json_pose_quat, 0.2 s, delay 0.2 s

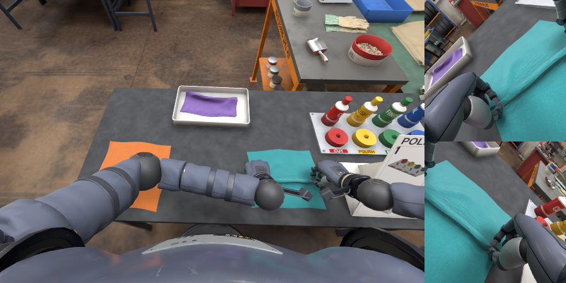R 329 -365 863, 0 0 -100, 99 12 0, 0, tips 16 38 122, 17 52 121, 6 44 71, -10 41 63, -21 39 57. L 330 -162 863, 0 0 -100, -99 12 0, 0, tips 16 -38 122, 18 -53 122, 6 -43 71, -10 -40 63, -21 -40 57. Base. Head 0 60. Camera 117 0 1504, 50 0 -87, 0 -100 0
{"right": {"position": [0.329, -0.365, 0.863], "rotation": [0.001, -0.665, -0.747, 0.002], "gripper": 0.000, "thumb": [0.016, 0.038, 0.122], "index": [0.017, 0.052, 0.121], "middle": [0.006, 0.044, 0.071], "ring": [-0.010, 0.041, 0.063], "little": [-0.021, 0.039, 0.057]}, "left": {"position": [0.330, -0.162, 0.863], "rotation": [0.000, 0.662, -0.750, -0.001], "gripper": 0.000, "thumb": [0.016, -0.038, 0.122], "index": [0.018, -0.053, 0.122], "middle": [0.006, -0.043, 0.071], "ring": [-0.010, -0.040, 0.063], "little": [-0.021, -0.040, 0.057]}, "base": [0.000, 0.000, 0.000], "head": [-0.001, 1.049]}

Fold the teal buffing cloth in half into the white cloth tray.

{"right": {"position": [0.329, -0.364, 0.861], "rotation": [-0.001, -0.666, -0.746, 0.000], "thumb": [0.017, 0.051, 0.118], "index": [0.019, 0.043, 0.118], "middle": [0.006, 0.044, 0.070], "ring": [-0.010, 0.041, 0.061], "little": [-0.021, 0.040, 0.056]}, "left": {"position": [0.329, -0.162, 0.858], "rotation": [-0.001, 0.662, -0.750, 0.000], "thumb": [0.017, -0.050, 0.118], "index": [0.019, -0.044, 0.119], "middle": [0.006, -0.043, 0.066], "ring": [-0.010, -0.040, 0.059], "little": [-0.021, -0.040, 0.053]}, "head": [-0.001, 1.047]}
